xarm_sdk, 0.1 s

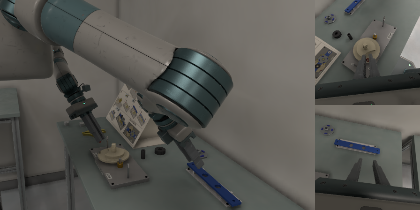R 494 -289 165, 57 3 -82, 6 -100 0, 38. L 314 135 90, 39 -46 -80, -77 -64 -1, 11. Base. Camera 26 -990 592, 41 86 -30, 91 -42 4
right.set_servo_cartesian([493.9, -289.2, 165.3, 179.9, -35.1, 3.3])
right.set_gripper_position(250)
left.set_servo_cartesian([314.3, 135.2, 90.2, -179.5, -37.3, -50.5])
left.set_gripper_position(72)
base.move(0.0, 0.0, 0.0)

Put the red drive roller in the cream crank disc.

right.set_servo_cartesian([493.7, -288.9, 165.3, 179.9, -35.1, 3.3])
left.set_servo_cartesian([309.1, 117.2, 73.6, -179.7, -37.1, -52.5])
left.set_gripper_position(0)
base.move(0.1, 0.0, 0.0)
